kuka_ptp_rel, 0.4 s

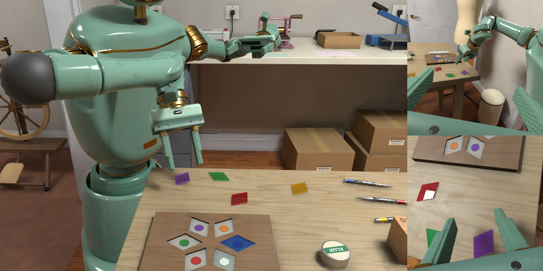R joints 125 43 -102 135 -155 122 79, 510 -208 62, 49 -28 -83, -52 -85 -2, 52. L joints -25 67 60 134 -40 70 -90, 372 245 216, 16 -98 -7, -98 -15 -11, 110. Torso joints 139. Camera 944 -684 425, -57 71 -42, 78 62 -1

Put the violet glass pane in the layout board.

R: PTP_REL {A1 1.25, A2 -6.75, A3 -4.82, A4 0.30, A5 3.76, A6 0.52, A7 14.23}
L: PTP_REL {A1 -0.06, A2 -0.08, A3 -0.04, A4 -0.02, A5 -0.05, A6 0.08, A7 -0.11}
